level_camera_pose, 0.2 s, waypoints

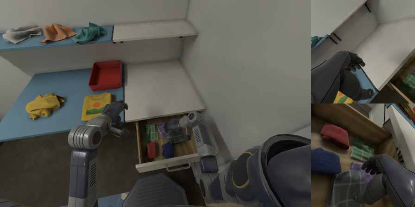R 111 758 342, 6 100 2, -97 6 25, 63, tips 15 7 124, 21 86 125, 4 86 125, -13 86 122, -28 88 109. L -162 491 309, 6 94 34, -17 34 -92, 63, tips 14 -8 124, 21 -85 126, 4 -86 125, -13 -86 122, -27 -88 109. Base. Head -10 52. Camera 1412, 0 79 61, 100 1 0
R528690335506600502403506525063t500500500i500500500m500500500r500500500l500500500 L460623327506594534483534408063t500500500i500500500m500500500r500500500l500500500 B500500500 E500500

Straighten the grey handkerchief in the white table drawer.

R528689335507600501408506538064 L460623327506594534483534408062
